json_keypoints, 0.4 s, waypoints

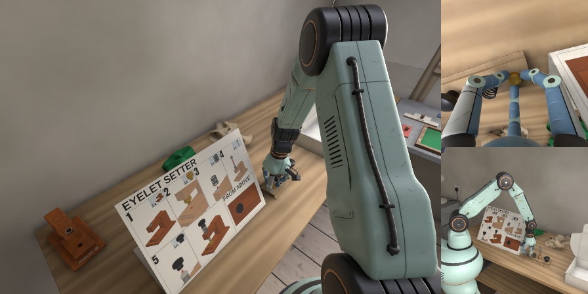R 326 -331 854, 0 0 -100, 70 71 0, 24, tips 0 -19 147, 18 10 147, -18 10 147. Base. Camera 78 218 1503, 53 -56 -64, -72 -69 1
{"arm": {"points": [326.0, -332.0, 973.8, 310.2, -347.1, 853.8, 341.1, -315.9, 853.8], "thumb": [0.0, -18.9, 147.0], "index": [17.8, 10.2, 146.9], "middle": [-17.7, 10.2, 146.9]}, "base": [0.0, 0.0, 0.000]}

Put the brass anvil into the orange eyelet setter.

{"arm": {"points": [325.2, -331.3, 970.0, 316.9, -339.2, 850.0, 333.3, -322.6, 850.0], "thumb": [0.0, -6.0, 140.9], "index": [2.4, 0.6, 139.0], "middle": [-2.2, 1.5, 138.9]}, "base": [0.0, -0.1, 0.000]}
